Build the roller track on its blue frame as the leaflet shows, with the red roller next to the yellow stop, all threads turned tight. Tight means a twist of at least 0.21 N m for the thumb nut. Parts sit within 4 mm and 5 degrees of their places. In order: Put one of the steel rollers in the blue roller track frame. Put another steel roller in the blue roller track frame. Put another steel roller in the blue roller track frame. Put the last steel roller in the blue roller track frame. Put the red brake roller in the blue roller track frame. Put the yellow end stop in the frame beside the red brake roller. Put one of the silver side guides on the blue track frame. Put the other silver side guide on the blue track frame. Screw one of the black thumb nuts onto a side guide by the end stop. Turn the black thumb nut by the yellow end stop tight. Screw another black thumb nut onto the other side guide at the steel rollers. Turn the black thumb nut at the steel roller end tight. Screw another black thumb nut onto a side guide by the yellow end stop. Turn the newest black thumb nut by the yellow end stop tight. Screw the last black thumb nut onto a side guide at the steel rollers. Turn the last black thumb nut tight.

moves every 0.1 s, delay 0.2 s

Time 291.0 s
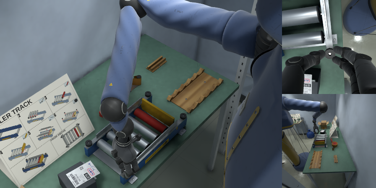C546 R484839480499600500555501416018t500479676i515520677m485519678e496710577

R503498499500548501500
R503499499500549500500e506509505
R502499498500549500500
R502498498500548501500
R502499498500548501500e505508504
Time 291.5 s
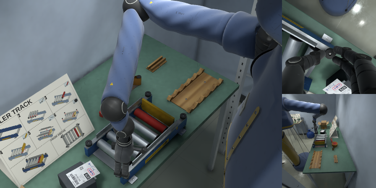C546 R484839480499600500468500405018t500479676i515520677m485520678e499715579

R502499498500548500500
R502498498500549500500i500490497m500489496
R502499498500544501500t500508497i500493498m500493498e504506503
R502499498500527501500t500502499i500498499m500498499e500496502
R501498498500511500500t500499500i500501500m500501500
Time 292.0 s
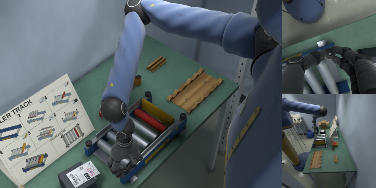C546 R485839480500600501406500466018t500479676i515520678m485520678e501720579

Rt500497500i500502500m500502500
Rt500496500i500503500m500503500
R501499499
hold
R501499499500494500500i500500499e501496503
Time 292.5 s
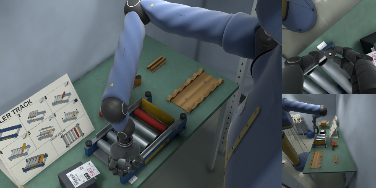C546 R485839480500600501400500490024t500476676i515523678m485523678e500718579

R500498499500477500500t500499500i500499500m500501500
R500497500500460500500i500500501
R500497500501453500500i500501501e498490501
R500497500501452500500
R499497499500452499500e498490500
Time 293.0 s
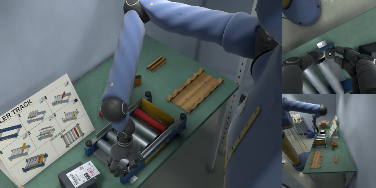C546 R485839480499600500408500460028t500474676i515524678m485525678e500716579

R500498500500452499500
R500498500500452500500e498489499
R500498499500452500500
R500498498501452499500
R499498498501452499500e496490498
